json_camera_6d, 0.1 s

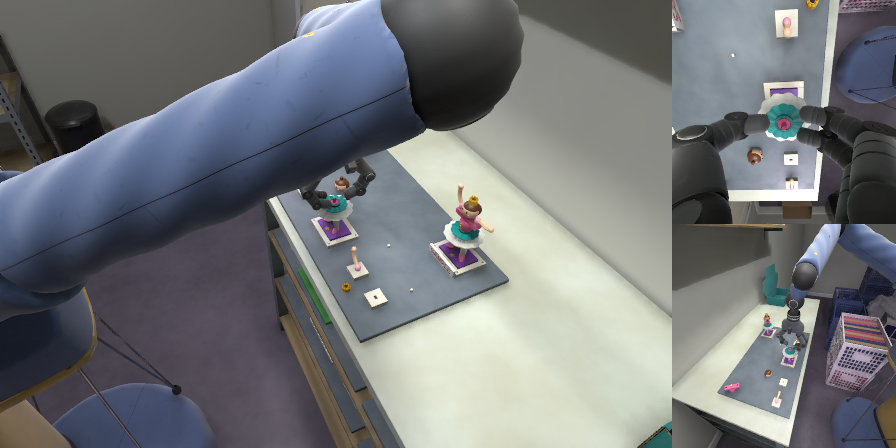R 2 -53 988, 1 71 70, -95 23 -22, 33, tips 0 -29 159, 15 27 160, -15 27 161. Camera 764, 1 -72 -69
{"arm": {"position": [0.002, -0.053, 0.988], "rotation": [0.320, 0.662, -0.678, -0.947, 0.231, -0.222], "gripper": 0.033, "thumb": [0.000, -0.029, 0.159], "index": [0.015, 0.027, 0.160], "middle": [-0.015, 0.027, 0.161]}}

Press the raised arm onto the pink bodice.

{"arm": {"position": [0.017, -0.022, 0.968], "rotation": [0.211, 0.678, -0.704, -0.978, 0.146, -0.152], "gripper": 0.034, "thumb": [0.000, -0.029, 0.159], "index": [0.015, 0.027, 0.160], "middle": [-0.015, 0.028, 0.160]}}
